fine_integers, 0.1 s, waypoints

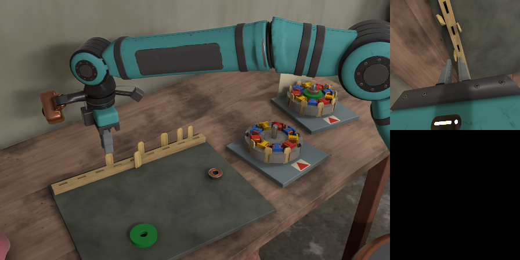R 838 -417 85, 0 0 -100, -18 98 0, 15. Camera 855 439 710, -22 -79 -57, -96 27 0
83828,-41707,8492,2775,-31277,16,1462

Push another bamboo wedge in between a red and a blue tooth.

83901,-41821,6510,3653,-31179,-17,1462
